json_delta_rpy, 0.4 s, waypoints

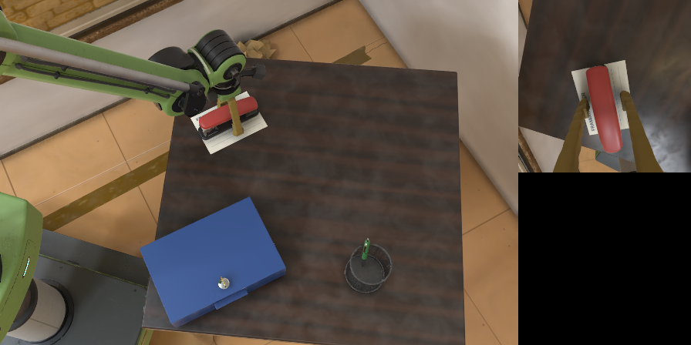R 449 522 21, 1 0 -100, 71 -70 1, 62. Camera 719 -45 1255, -13 34 -93, 96 29 -2

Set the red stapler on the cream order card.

{"arm": {"position": {"x": 0.1, "y": -0.3, "z": 38.2}}}
